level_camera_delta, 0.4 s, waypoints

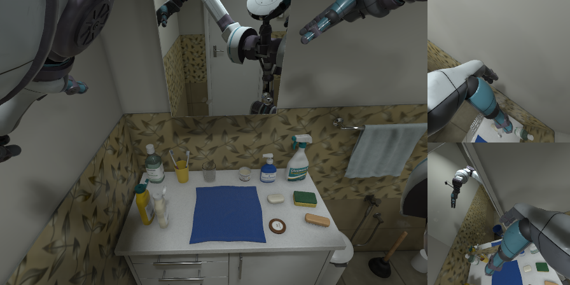R 242 108 648, -76 62 20, 32 8 94, 119, tips 21 -14 152, 30 130 154, 6 130 155. L -290 161 336, -24 61 76, 72 -41 56, 119, tips 21 13 152, 30 -130 154, 6 -130 154. Camera 831, -2 56 83, 100 3 0

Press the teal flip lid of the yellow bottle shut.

R518515527489485507489t500509501i500491501m500492500 L498561473518489466478t500486501i500514501m500515500
